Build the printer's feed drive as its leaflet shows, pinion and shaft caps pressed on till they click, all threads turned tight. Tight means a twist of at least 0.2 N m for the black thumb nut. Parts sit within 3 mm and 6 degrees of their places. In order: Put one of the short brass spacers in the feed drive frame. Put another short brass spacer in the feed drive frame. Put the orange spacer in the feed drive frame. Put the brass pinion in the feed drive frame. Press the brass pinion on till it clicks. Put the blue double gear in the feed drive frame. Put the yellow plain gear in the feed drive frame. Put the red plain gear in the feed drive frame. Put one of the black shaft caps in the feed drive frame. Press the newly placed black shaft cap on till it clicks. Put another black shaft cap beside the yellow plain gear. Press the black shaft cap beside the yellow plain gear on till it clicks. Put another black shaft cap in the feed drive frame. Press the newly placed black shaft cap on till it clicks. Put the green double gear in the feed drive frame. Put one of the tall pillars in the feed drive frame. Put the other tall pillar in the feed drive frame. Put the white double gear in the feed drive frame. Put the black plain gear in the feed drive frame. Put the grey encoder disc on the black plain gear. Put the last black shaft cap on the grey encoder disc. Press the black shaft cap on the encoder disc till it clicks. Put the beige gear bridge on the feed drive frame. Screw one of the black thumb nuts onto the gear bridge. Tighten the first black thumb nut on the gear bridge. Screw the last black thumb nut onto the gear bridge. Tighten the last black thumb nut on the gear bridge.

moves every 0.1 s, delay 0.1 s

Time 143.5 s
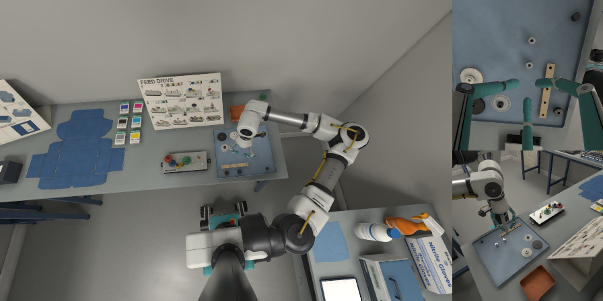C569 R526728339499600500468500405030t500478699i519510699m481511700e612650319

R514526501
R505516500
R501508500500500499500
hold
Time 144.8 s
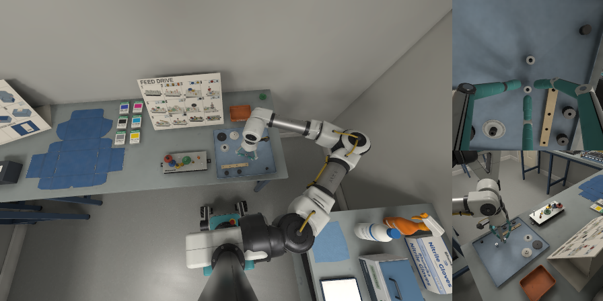C569 R530740340500600500468500405023t500481699i516509699m486508699e615656317

R499501499m496502501
Rt500497501
hold
hold
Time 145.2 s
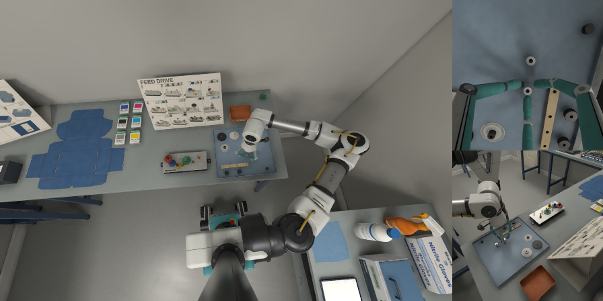C569 R530741340500600500468500405025t500481700i517509700m483509700e615656317

Rt500505500i495498500m504498500
hold
Rt500505500i495497500m505498500
Rt500505500i495497500m504498500
Rt500505500i495497500m504497500
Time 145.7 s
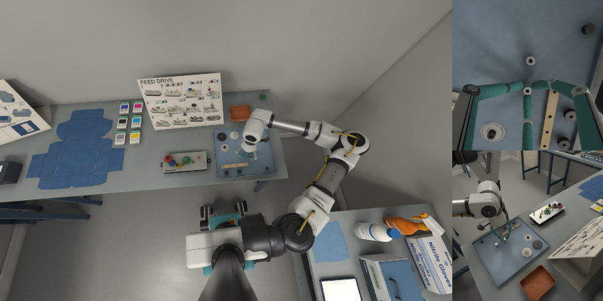C569 R530741340500600500468500405014t500486700i512507700m488507700e615656317

Rt500505500i495497500m504497500
Rt500503498i496497498m504497498
Rt500507497i491494496m510495496
Rt500509497i489493495m511494495
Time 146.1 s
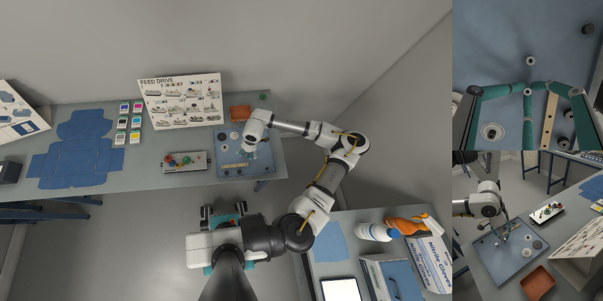C569 R530741340500600500468500405010t500488700i510506700m489506700e615656317

hold
R499494499t500508497i489494495
R499486499e503492498
R497473499e501487499
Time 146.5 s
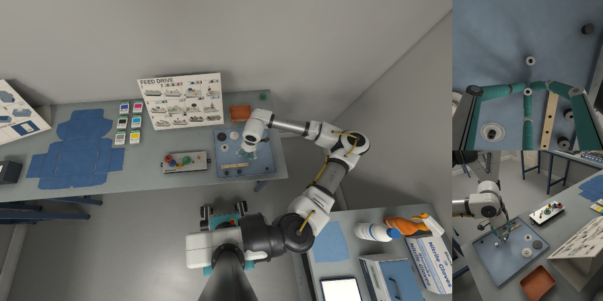C569 R530740340500600500468500405009t500489699i509506700m490506699e615655317

R493461499e499482501
R482453498
R467451497
R452458496
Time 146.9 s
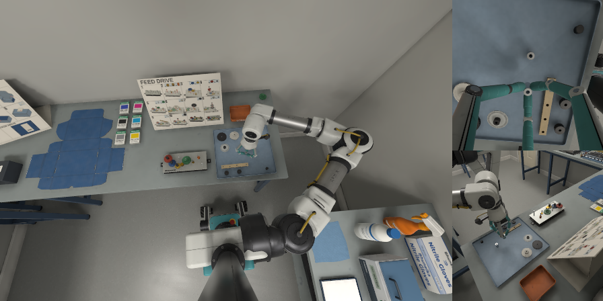C569 R527728340500600500468500405009t500489699i509506700m490506699e611649320

R440469495
R433481494e444489534
R429490494e437492533
R428495494e436494529
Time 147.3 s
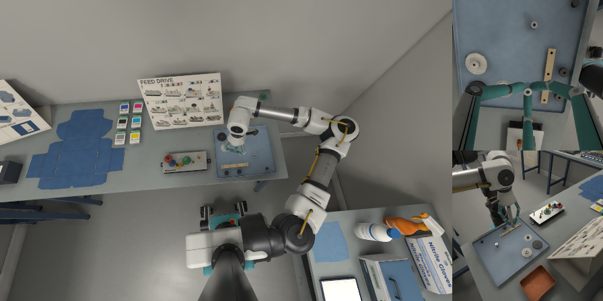C569 R508719338500600500468500405009t500489699i509506699m490506699e593645331

R428498494
R428498494
R428499494
R429500494
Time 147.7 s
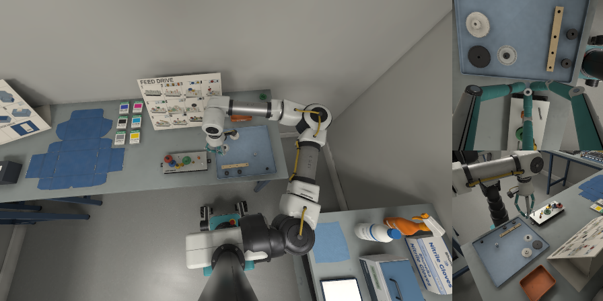C569 R485718337501600500468500405009t500489699i509506699m490506699e570643338

R429500494
R429500494
R428500494
R432501494
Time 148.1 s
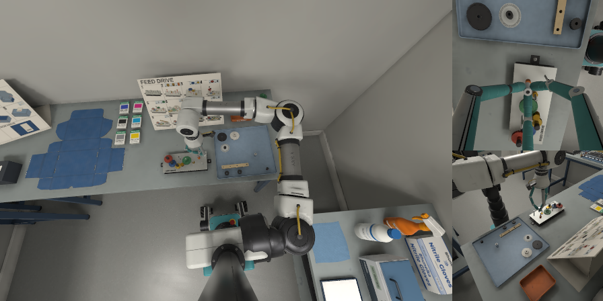C569 R463718335501600500468500405009t500489699i509506699m490506699e548644340

R438503495
R450505495
R464507497
R478507498
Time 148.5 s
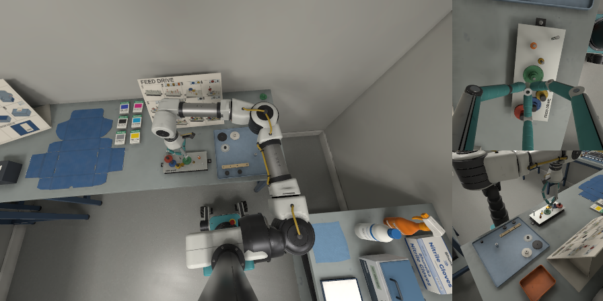C569 R444719334501600500468500405009t500489699i509506699m490506699e531645338

R489504499
hold
hold
hold
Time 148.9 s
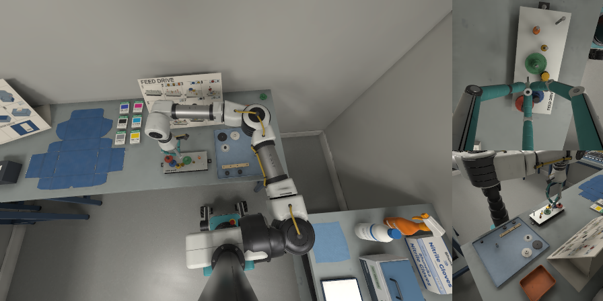C569 R440721334500600500468500405009t500489699i509506699m490506699e529646338

R499500498
R499502498
R499504498
R499505498
R500506498
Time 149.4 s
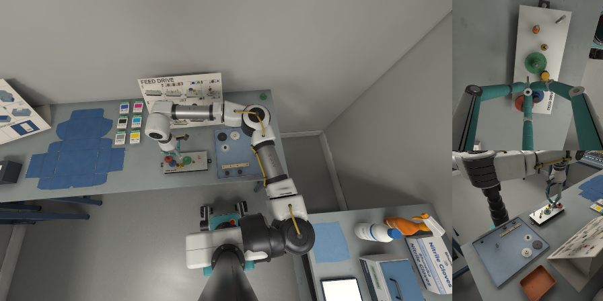C569 R440722334500600500468500405009t500489699i509506699m490506699e529646338

R500506498
R500506499
R499506499
R499506499
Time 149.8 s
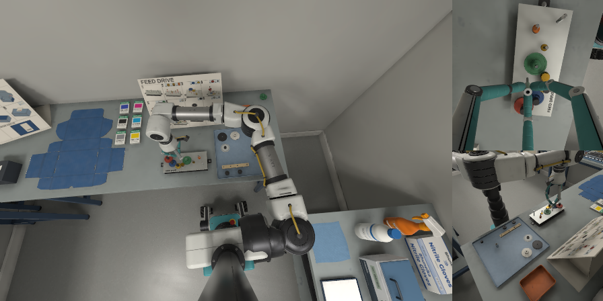C569 R440724333500600500468500405009t500489699i509506699m490506699e529648338

R499506499t500507498m511494495
R499506499
R499506499
R499507499
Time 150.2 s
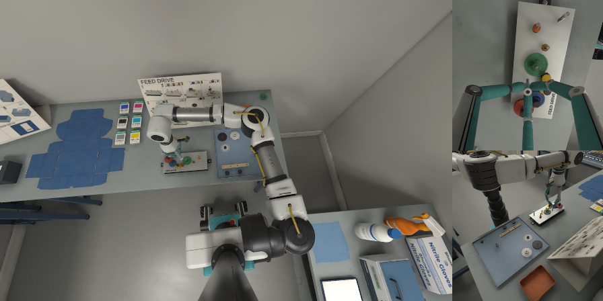C569 R440726333500600500468500405009t500489699i509505699m490506699e528649338

R499507499
R499507499
R499506499
R499506499
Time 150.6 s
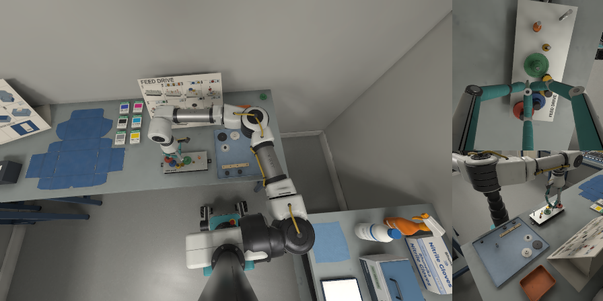C569 R440729333500600500468500405009t500489699i509505699m490506699e528650338

R499506499
R500506499
R500506499
R499506499
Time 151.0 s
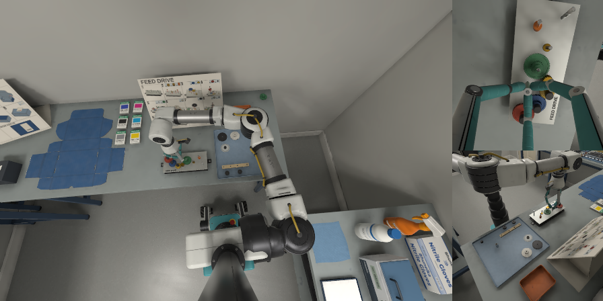C569 R440731333500600500468500405009t500489699i509505699m490506699e528651338

R499506499
R499506499
R499506499
R499506499
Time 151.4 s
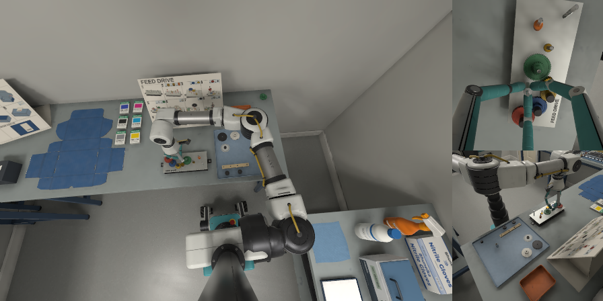C569 R440733333500600500468500405009t500489699i509505699m490506699e528652338

R499505499
hold
hold
R499499499m509494497
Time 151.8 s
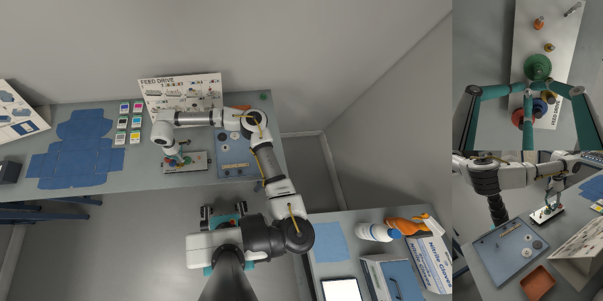C569 R440734334500600500468500405009t500489699i510505699m490506699e528653338

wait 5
R500499499t500504499i494497498m505497498
Rt500501500i500500501m500500501
R500498499t500499500i501501500m499500500
R499495499t500498500i501501500m499501500
R499488499t500498499i502501499m498501499
R501480499t500497500i502501500
